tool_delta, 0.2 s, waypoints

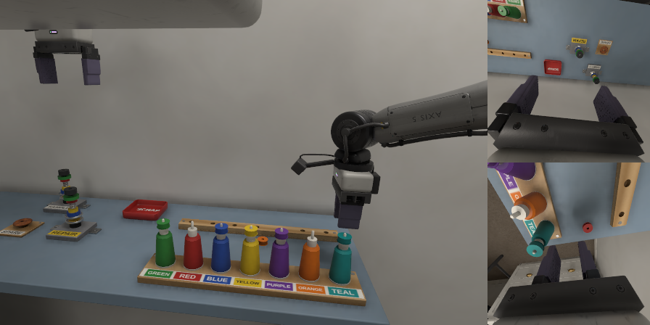R 209 260 541, 0 100 0, 12 0 99, 33. L -365 10 653, 0 100 0, -98 0 20, 94. Base. Camera 378, 1 27 96, 100 -2 0

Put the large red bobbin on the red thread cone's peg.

R494531540499500501503 L500499499 B501500500
